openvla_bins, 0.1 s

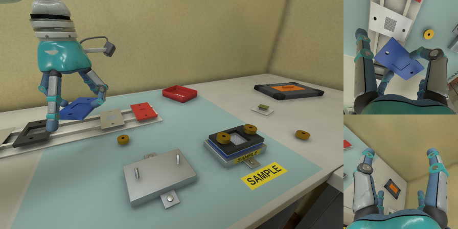R 339 -305 94, -40 -22 89, 90 -27 34, 126, tips 0 -73 123, 72 0 123, 0 72 123, -72 0 123. L -196 -18 319, 0 88 48, 100 0 0, 49, tips 0 32 114, 84 0 118, 0 -31 112, -84 0 118. Base. Head -6 29. Camera 219, 0 -88 -48

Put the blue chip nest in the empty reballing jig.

128 128 128 128 128 128 255 128 128 128 128 128 128 128 128 128 128 128 128 135 130 123 128 140 135 69 128 128 128 128 128 128 128 128 128 128 128 128 128 128 128 128 128
